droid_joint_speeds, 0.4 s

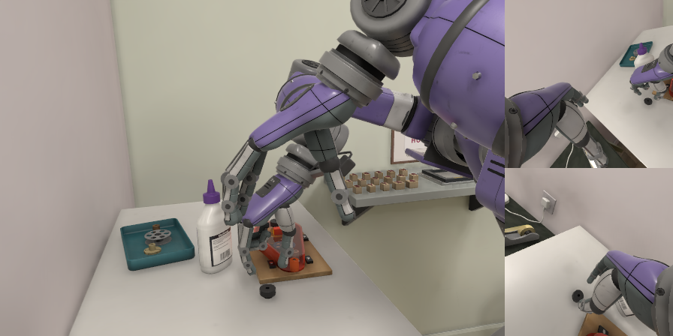R joints 143 11 -103 107 -111 69 -94, 485 107 958, -1 0 -100, 95 31 -1, 22, tips 15 21 124, 15 73 126, 6 44 74, -10 40 66. L joints -43 105 112 118 91 -89 32, 458 285 1108, 0 0 -100, -98 20 0, 96, tips 15 12 123, 21 -106 124, 4 -106 125, -13 -107 122. Torso joints 348. Base. Camera 491 721 1261, 1 -97 -23, -100 0 -5

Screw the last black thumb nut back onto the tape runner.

[-0.12, -0.03, -0.09, 0.00, -0.17, -0.05, 0.09, 0.77, 0.000, 0.000, 0.000, 0.000, 0.000, 0.000, 0.000, 0.000, 0.000, 0.000, 0.000, 0.000, 0.00, 0.00, 0.00, 0.00, 0.00, 0.00, 0.00, 0.00, 0.000, 0.000, 0.000, 0.000, 0.000, 0.000, 0.000, 0.000, 0.000, 0.000, 0.000, 0.000, 0.000, 0.000, 0.000, 0.000]
